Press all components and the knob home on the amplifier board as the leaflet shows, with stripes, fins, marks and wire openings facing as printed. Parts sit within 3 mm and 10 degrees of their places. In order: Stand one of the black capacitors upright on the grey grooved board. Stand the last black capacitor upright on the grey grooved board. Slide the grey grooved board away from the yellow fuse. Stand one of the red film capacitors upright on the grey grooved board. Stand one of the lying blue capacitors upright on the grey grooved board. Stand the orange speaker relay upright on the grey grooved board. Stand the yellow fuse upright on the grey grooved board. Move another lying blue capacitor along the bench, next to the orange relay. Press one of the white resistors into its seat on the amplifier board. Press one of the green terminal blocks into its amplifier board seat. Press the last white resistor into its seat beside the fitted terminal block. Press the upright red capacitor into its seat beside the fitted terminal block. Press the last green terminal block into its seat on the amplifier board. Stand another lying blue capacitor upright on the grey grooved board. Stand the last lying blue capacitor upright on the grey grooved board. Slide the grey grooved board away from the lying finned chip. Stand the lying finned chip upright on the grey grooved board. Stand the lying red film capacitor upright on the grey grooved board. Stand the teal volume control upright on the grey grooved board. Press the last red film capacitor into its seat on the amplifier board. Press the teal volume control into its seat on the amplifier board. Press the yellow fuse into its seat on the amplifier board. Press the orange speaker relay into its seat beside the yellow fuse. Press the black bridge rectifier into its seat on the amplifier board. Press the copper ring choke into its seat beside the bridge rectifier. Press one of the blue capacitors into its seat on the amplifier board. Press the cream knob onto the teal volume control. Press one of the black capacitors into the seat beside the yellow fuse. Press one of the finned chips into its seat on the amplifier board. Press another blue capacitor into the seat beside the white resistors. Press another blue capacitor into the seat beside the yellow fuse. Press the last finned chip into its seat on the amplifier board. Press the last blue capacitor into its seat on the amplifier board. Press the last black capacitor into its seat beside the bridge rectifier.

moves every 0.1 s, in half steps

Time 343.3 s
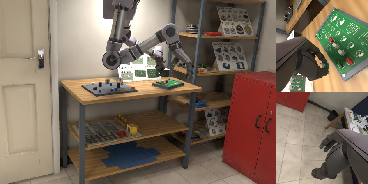C516 R554569578479598495598521499060t515509625i524584626m505584625r486585622l464584610e471554591 L550617809470595505438485423004t515467624i521441626m505455563r488457555l472459551e477536760

L554488544507456461500
L546490538506462464500
L537492531504468467500
L529502525502474473500
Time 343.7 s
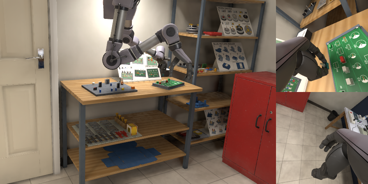C516 R554569578479598495598521499060t515509625i524584626m505584625r486585622l464584610e471554591 L560615817493600503459500409004t515467624i521441626m505455563r488457555l472459551e483537760

L523510519502480480500
L513516511
L505516504
L500512500
